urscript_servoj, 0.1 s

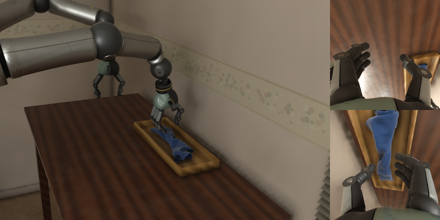R joints 100 0 -120 52 -60 18 -32, 718 -21 100, 22 8 -97, -98 0 -22, 45, tips 0 -32 145, 23 30 147, 0 31 147, -23 31 147. L joints 113 40 -121 90 -75 17 -58, 579 296 138, -1 1 -100, 96 -27 -1, 71, tips 0 46 145, 23 -44 147, 0 -43 147, -23 -44 147. Torso joints 725. Base. Camera 156 -1133 649, 41 84 -37, 90 -43 4
servoj([1.7432, 0.0001, -2.0945, 0.9094, -1.0459, 0.3129, -0.5645]) # right
rq_move(164) # right
set_thumb([0.000, -0.032, 0.145]) # right
set_index([0.023, 0.030, 0.147]) # right
set_middle([0.000, 0.031, 0.147]) # right
set_ring([-0.023, 0.031, 0.147]) # right
servoj([1.9642, 0.7017, -2.1111, 1.5685, -1.3005, 0.2934, -1.0165]) # left
rq_move(111) # left
set_thumb([0.000, 0.046, 0.145]) # left
set_index([0.023, -0.044, 0.147]) # left
set_middle([0.000, -0.043, 0.147]) # left
set_ring([-0.023, -0.044, 0.147]) # left
set_torso([0.725])
set_base([0.000, 0.000, 0.0000])

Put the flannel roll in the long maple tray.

servoj([1.8319, 0.1162, -2.0483, 1.1277, -1.1201, 0.2615, -0.5181]) # right
set_index([0.023, 0.031, 0.147]) # right
set_middle([0.000, 0.031, 0.146]) # right
rq_move(110) # left
set_index([0.023, -0.044, 0.146]) # left
set_base([0.000, 0.000, 0.0003])
